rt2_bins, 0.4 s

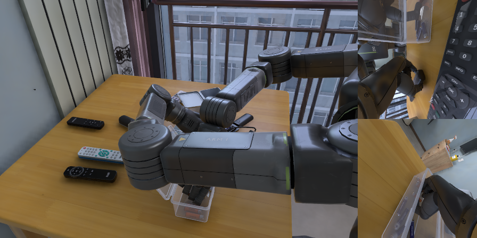R 350 237 5, 21 18 -96, -50 86 5, 5, tips 17 32 107, 18 62 108, 6 43 74, -10 40 66, -22 39 60. L 449 50 12, -7 -65 -76, 99 -11 0, 17, tips 12 -26 124, 14 -70 125, 6 -45 63, -10 -43 56, -22 -41 51. Base. Camera 51 588 573, 57 -58 -58, -74 -67 -5

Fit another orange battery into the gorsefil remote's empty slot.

0 131 124 123 128 128 128 242 128 128 128 128 128 128 128 128 128 128 128 128 128 128 128 128 128 128 128 128 128 250 128 128 128 128 128 128 128 128 128 128 128 128 128 128 128 128 128 128
